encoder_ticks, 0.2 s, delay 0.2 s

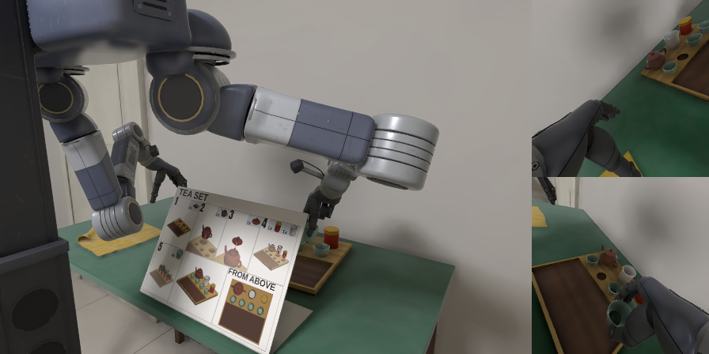R joints 63 75 -105 91 94 -41 -9, 492 -194 133, -14 19 -97, 82 57 -1, 38, tips 15 19 124, 24 72 126, 6 73 126, -10 42 56, -22 42 51. L joints -34 20 69 117 9 -98 -45, 423 289 156, 0 0 -100, -98 17 0, 96, tips 15 12 123, 21 -106 124, 4 -106 125, -13 -107 122, -28 -104 102. Torso joints 632. Base. Camera -285 -604 470, 79 56 -22, 58 -81 0
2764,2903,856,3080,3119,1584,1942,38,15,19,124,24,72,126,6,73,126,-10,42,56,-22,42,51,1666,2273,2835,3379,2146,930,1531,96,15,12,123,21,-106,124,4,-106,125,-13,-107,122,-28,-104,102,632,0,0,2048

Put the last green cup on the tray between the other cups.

2568,2920,844,3043,2910,1649,2320,23,16,40,120,23,61,124,6,62,123,-10,42,57,-22,42,50,1664,2271,2837,3378,2148,932,1532,96,15,12,123,21,-106,124,4,-106,125,-13,-107,122,-28,-104,102,633,0,0,2048
